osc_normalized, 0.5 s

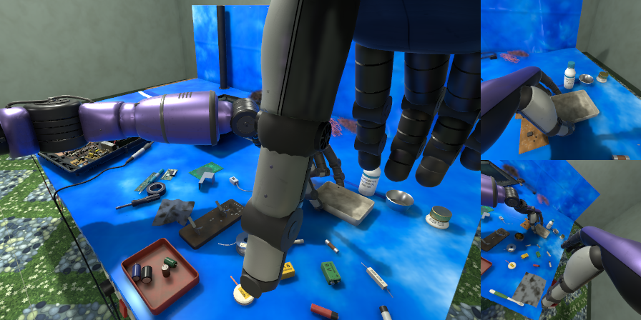R 673 -255 366, 0 0 -100, 100 0 0, 168, tips 26 -19 216, 37 182 218, 7 183 219, -22 184 213, -49 181 180. L 1106 -61 27, 1 -59 -80, -100 -1 0, 69, tips 26 -17 218, 27 -146 219, 11 -79 109, -18 -75 98, -39 -73 89. Camera 480 -330 516, 60 62 -51, 71 -70 -1

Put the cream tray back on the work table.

[0.000, 0.000, 0.000, 0.000, 0.000, 0.000, -1.00, 0.000, 0.000, 0.000, 0.000, 0.000, 0.000, 0.000, 0.000, 0.000, 0.000, 0.000, 0.000, 0.000, 0.000, 0.000, 0.000, 0.003, 0.002, 0.003, -0.006, -0.003, 0.13, -0.013, 0.258, 0.027, -0.015, -0.247, 0.026, 0.000, 0.000, 0.000, 0.000, 0.000, 0.000, -0.007, -0.003, 0.002]
